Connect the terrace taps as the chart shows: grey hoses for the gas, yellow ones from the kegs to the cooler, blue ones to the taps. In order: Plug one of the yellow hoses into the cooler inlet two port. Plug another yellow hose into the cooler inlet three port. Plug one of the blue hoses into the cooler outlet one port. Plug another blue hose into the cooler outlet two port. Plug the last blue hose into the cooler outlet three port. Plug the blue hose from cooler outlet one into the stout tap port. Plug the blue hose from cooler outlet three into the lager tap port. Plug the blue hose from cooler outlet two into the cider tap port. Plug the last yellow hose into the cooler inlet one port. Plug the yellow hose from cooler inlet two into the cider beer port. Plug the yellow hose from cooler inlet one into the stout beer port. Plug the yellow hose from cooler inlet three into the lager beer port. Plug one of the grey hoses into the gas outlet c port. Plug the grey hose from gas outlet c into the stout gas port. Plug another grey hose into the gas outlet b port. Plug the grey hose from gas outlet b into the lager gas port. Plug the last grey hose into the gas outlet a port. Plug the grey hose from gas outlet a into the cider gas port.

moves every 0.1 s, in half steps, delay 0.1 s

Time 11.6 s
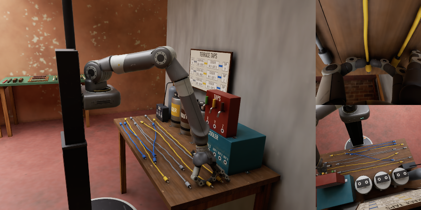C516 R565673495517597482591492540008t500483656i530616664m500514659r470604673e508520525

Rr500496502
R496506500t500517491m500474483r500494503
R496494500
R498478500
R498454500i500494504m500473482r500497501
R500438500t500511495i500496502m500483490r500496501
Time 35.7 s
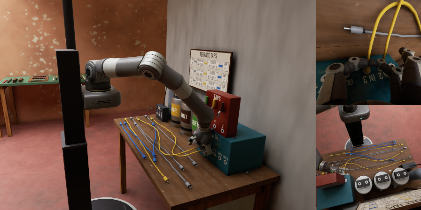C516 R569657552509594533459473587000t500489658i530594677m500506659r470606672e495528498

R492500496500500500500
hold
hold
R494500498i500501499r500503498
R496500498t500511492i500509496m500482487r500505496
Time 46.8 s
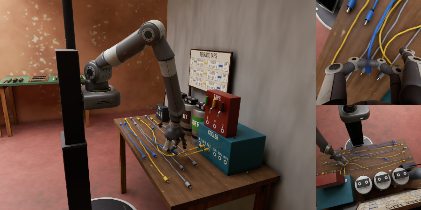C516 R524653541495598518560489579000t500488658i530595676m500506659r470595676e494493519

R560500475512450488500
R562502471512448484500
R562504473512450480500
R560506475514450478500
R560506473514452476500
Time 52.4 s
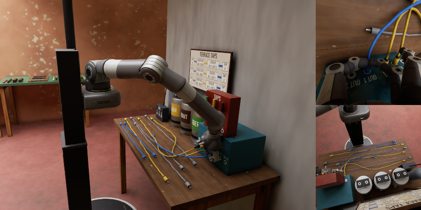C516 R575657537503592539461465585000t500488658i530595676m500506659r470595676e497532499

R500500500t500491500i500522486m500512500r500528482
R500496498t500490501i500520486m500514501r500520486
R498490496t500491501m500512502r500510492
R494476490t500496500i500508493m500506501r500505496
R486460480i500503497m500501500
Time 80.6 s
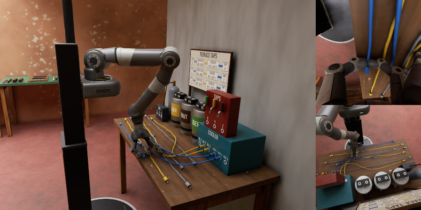C516 R481673563517597481593491537000t500488656i530622659m500506659r470607670e517523551

R498488498r500494503
R496472498e498470502
R498452500t500514491i500492506m500476483r500495502e496446502
R500440500t500511494i500492505m500481488r500494503e492434502
R500446500t500508496i500492505m500486492r500493503e490442504
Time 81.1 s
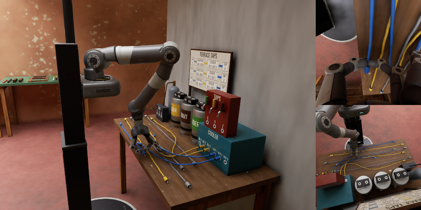C516 R481665563516597480593492537000t500488656i530613666m500506659r470599674e516516551

R500462500t500510495i500492505m500484490e492456502
R500480500t500512493i500492505m500481487
Rt500509495i500492504m500485491r500498501
Rt500507496i500492504m500487493r500499500
Ri500493504r500501500
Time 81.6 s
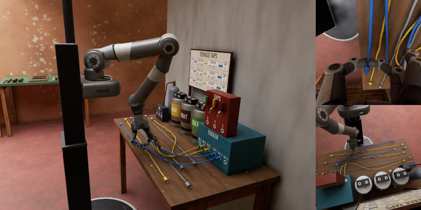C516 R480658563516597480593493537000t500488657i530600673m500507660r470592677e514507551

Rt500508496m500487492
R502498500r500502499
R512488504
R526474510
R546454517e478424516
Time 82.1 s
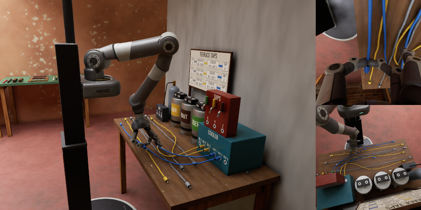C516 R482656563516597480593493537000t500488658i530595677m500507660r470594677e514505552

R564436519500496500500e466398518
R578424505500488498500t500509495m500485491e452386507
R586422483500478496500e442388491
R587426459500470494500t500511494m500483489e440400469
R583428443500462494500t500512493m500480487e439414453
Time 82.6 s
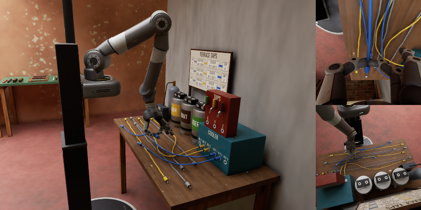C516 R502638563520596482587491548000t500488657i530594677m500507660r470594676e503478554

R583430435500460492500t500514491m500478484e435424447
R581434435502460492500t500515490m500475482
R565448447502468494500t500517489m500473480
R547460461500476494500
R542466469500480494500
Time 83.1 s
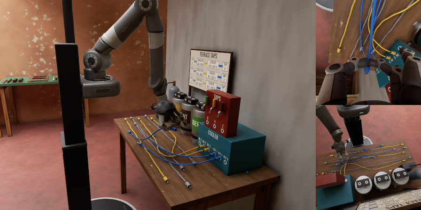C516 R522621548531595492565486574000t500488657i530594677m500506660r470594676e486459542

R542466469500480496500
R540466467500480496500
R540466467500480496500
R540466467500480496500
R542468467502480496500
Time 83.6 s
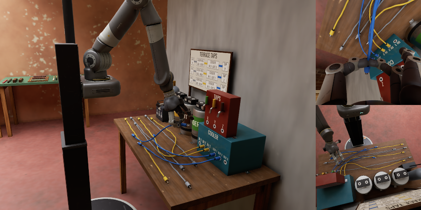C516 R534611539535593498548484586000t500489657i530594677m500506660r470594676e478453536

R544474465502478496500
R543482463502476496500
R545484463502476496500
R545486463502474498500
R540502467504474500500
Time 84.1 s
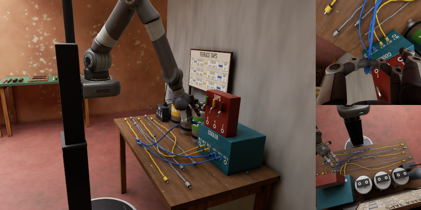C516 R546605529538592507527481594000t500489657i530594677m500507660r470594676e473454524

R536520467506474500500
R534528464506474500500
R535530464504474500500e513552444
R526538472504476502500e519556454
R520548478504480504500
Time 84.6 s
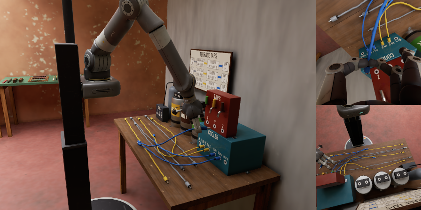C516 R556611520533592520503478597000t500489657i530594677m500507660r470594676e474466507

R518554476504482504500
R516560476504480504500
R518582474506474506500
R522606470506470508500
R522616466506468510500
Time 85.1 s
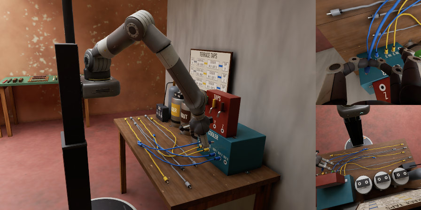C516 R561630513522593531483473595000t500489657i530594677m500507660r470594676e481487495

R522610470506470508500
R532592486504476506500
R544570503502484504500
R544544513500492502500
R536522514t500516490m500474481
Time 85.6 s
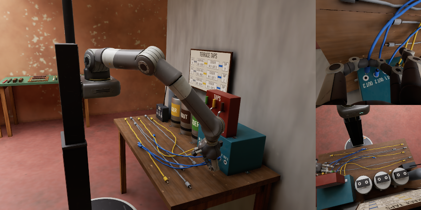C516 R570656510507592539464466587000t500489657i530594677m500507660r470594676e493522494

R522506508t500514491i500499500m500476483r500499500
hold
R502500500
Rt500511494i500497501m500481488r500497501
Rt500508496m500486492r500497502
R500498500500498500500i500499500r500499501
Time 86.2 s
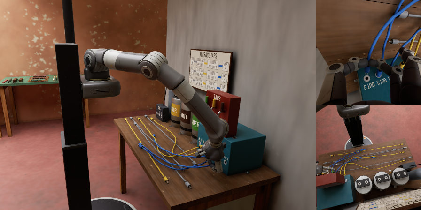C516 R573658511508592539464466587000t500489657i530593677m500507660r470593677e496528498

Ri500501500r500501500
Ri500503499r500502499
R502500500r500502499
R510496502500498498500r500502499
R518494504502496494500
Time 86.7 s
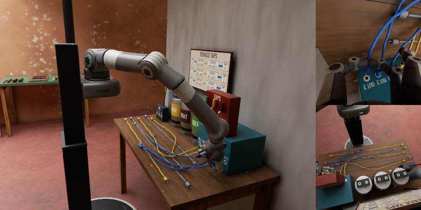C516 R574657511507592539463466587000t500488658i530593677m500507661r470593677e496528498

R522496506502494494500
R520498508502494496500
R518502510
R518506510500500498500
R518504510
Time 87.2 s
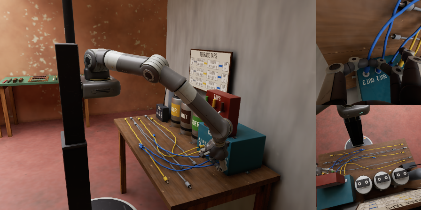C516 R579657513509591541458467584000t500488658i530594677m500507661r470594676e498531500

R516502508500498498500
R510500504
Rt500510494i500501500m500483489r500501500
Rt500512492m500480486
Rt500514491m500478484
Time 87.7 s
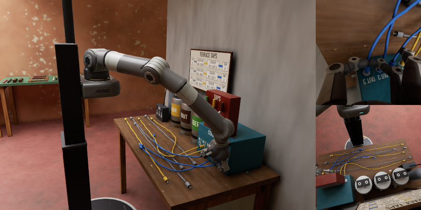C516 R582658514510591541457467584000t500488658i530595676m500507661r470595676e499534502

R504498504t500516490m500474481
R512498506t500517489m500472479
R520498510
R526498512
R526498512500502500500
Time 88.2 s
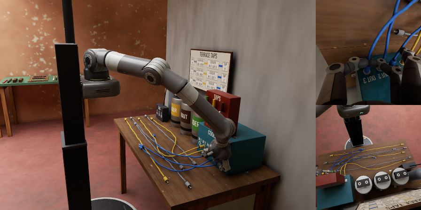C516 R583658515510591540458467584000t500489657i530595677m500507660r470595676e500535503

R530494516t500517489
R534492516
R534490514
R532488516
hold
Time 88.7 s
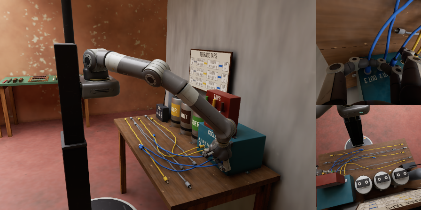C516 R584658515510591541459467585000t500489657i530595677m500507660r470595676e500537504

hold
R502502502500500500500
hold
hold
R506498502
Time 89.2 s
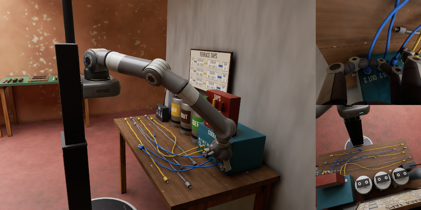C516 R585658515510591540459467585000t500489657i530595677m500507660r470595676e500536504

R506500502
R504500500
R502498500
hold
R500500500
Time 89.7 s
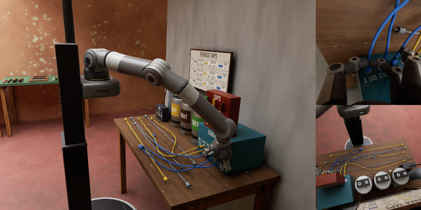C516 R584658515510591540459467585000t500489657i530595677m500507660r470595676e500536504

R496498498
R494496496
R494498496t500516490i500499500m500474481r500499500
Rt500516489m500473480
Rm500472479
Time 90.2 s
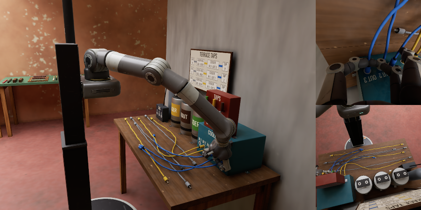C516 R584658515510591540459467585000t500489657i530594677m500507660r470594677e500535503

Ri500501500
Rr500501500
R498500498t500511492i500507497m500480485r500507497
R500500498t500500497i500517491m500497494r500517491
R498496498t500491500i500521487m500511499r500521487
R496492494t500489501i500517489m500513500r500519487
R490476486t500490501i500513490m500511500r500515489
R482456476t500495500i500509492m500505500r500510492
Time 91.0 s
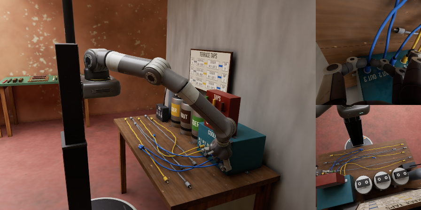C516 R584657514510591540459467585010t500482657i530615665m500516660r470615664e500534503

R463440461i500505495m500501500
R435434453i500505496
R414438469500494502500t500500501i500503497m500499500r500502498
R406450503498484502500t500501501i500505496
R417474555496476502500i500502498
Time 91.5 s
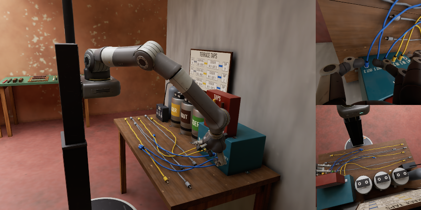C516 R570642505510591540458468585020t500477657i530622659m500520660r470622659e490514492

R433492597496470504500
R442500617494468504500
R444502615494468502500
R442502615494468502500
R442502615494468504500
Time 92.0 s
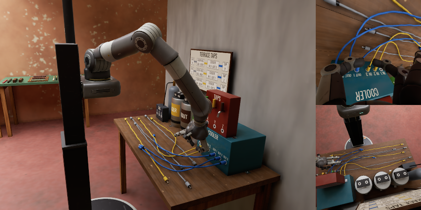C516 R551639529499593536437472572018t500478658i530624657m500520660r470622659e489498497

R444502617494468502500
R442502617496468500500
R440502615496468500500
R442504613496468500500
R442506615498468500500
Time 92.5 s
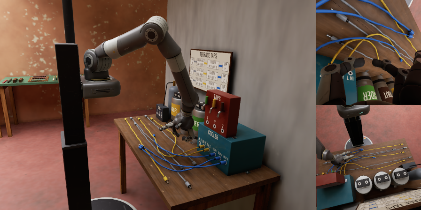C516 R533640564488595528416475549018t500478658i530624657m500520660r470622659e500489519

R442506615498468498500
R442506615500470496500e529490602
R442508615500470496500e523490600
R440508613500468496500e519498600
R440508613502468494500e513500604
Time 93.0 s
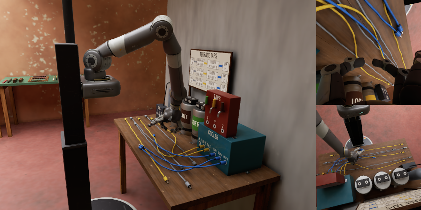C516 R519642593484596523406478525018t500478658i530624657m500520660r470622659e506486541

R440510613504468494500e506502608
R442512613504468494500e500504610
R440512611504468494500
R440512611504468492500
R440512611506470492500
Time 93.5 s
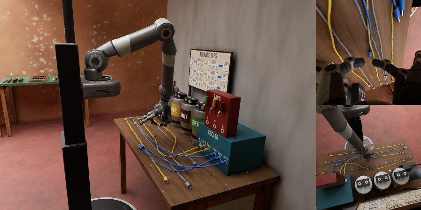C516 R502645624483596520402484494018t500478658i530624657m500520660r470622659e507488571

R442512611506470494500
R451520597504472494500
R459530575504478494500
R473536546502488496500
R492536518502496498500
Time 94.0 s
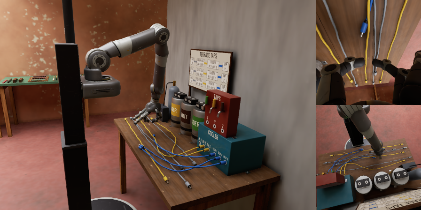C516 R488650651483597519406490467018t500478658i530624657m500520660r470622659e501493598

R500522502
R500508498
R500500500500500500500
hold
hold
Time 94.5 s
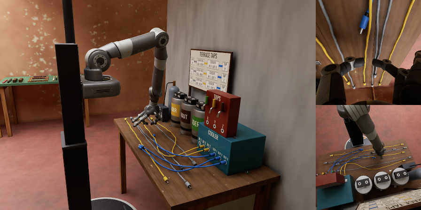C516 R486656654483597519407491465018t500478658i530624657m500520660r470622659e501498602

R502510498500502500500
R500524498500506500500
R500544500500510500500
R500556500500512500500
R498554498502510500500
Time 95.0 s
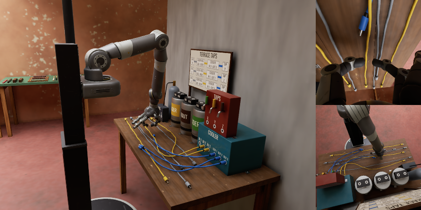C516 R487661654484597520405491469018t500478658i530624657m500520660r470622659e501502604

R500544498502508498500
R500534498
R500526500
R500514500
hold
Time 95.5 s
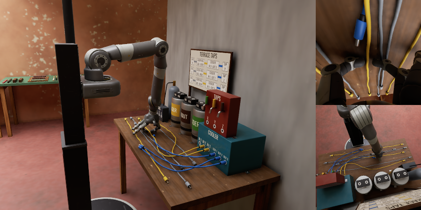C516 R487673653486597522404491475018t500479658i530624657m500520660r470622659e501512608

Rt500499501
hold
Rt500502501m500496500
Rt500503501
Rt500504501m500495500
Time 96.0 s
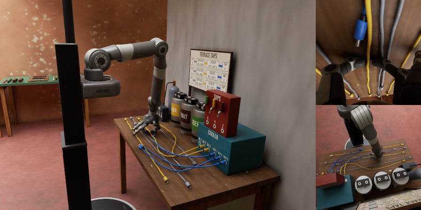C516 R487673654486597522404492475015t500480657i530624657m500518660r470622659e501512609

Rm500495501
Rt500503501
Rt500503501m500495500
Rt500503501m500494500
Rt500504500m500494499
